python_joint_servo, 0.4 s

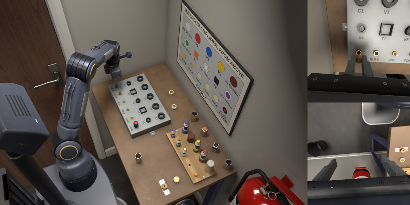R joints -19 -7 -18 107 -22 80 4, 329 -300 222, 0 0 -100, -3 100 0, 110. L joints 0 26 -57 88 10 62 125, 367 528 100, 0 0 -100, -2 -100 0, 14. Torso joints 495. Camera 166 -464 1224, 23 56 -80, 92 -39 0
right.servo_j([-0.340, -0.125, -0.318, 1.874, -0.391, 1.403, 0.065])
right.gripper.move(0.110)
left.servo_j([-0.004, 0.446, -0.989, 1.533, 0.167, 1.076, 2.181])
left.gripper.move(0.014)
torso.move(0.495)

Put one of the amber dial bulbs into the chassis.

left.servo_j([0.012, 0.461, -0.980, 1.541, 0.180, 1.056, 2.172])
left.gripper.move(0.009)
